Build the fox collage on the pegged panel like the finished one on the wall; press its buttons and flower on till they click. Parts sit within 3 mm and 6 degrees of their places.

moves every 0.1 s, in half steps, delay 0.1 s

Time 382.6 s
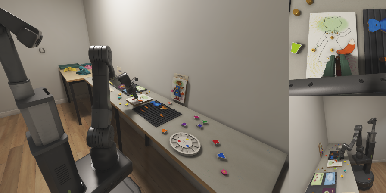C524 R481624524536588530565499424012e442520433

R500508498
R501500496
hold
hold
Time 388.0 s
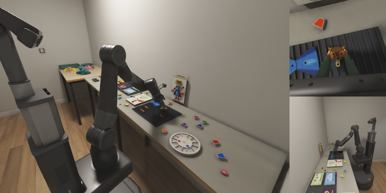C524 R537625488543587524547500412033e460518423

hold
hold
R498498498
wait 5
R498500500
hold
hold
hold
R498508500
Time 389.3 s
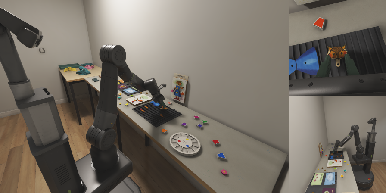C524 R537625488544587524547500412033e461518423

R498516500500500500490
R500518500
R500516500
R498512500
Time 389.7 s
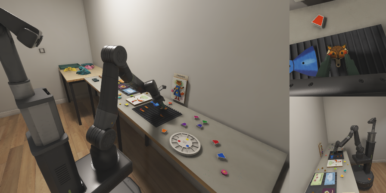C524 R537628488543587523547500412033e462519424

R498508498
hold
hold
R500498500500500500485
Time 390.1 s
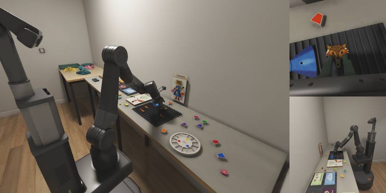C524 R537630488543587523547500412023e462519425

hold
hold
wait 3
R498494498
R498488500
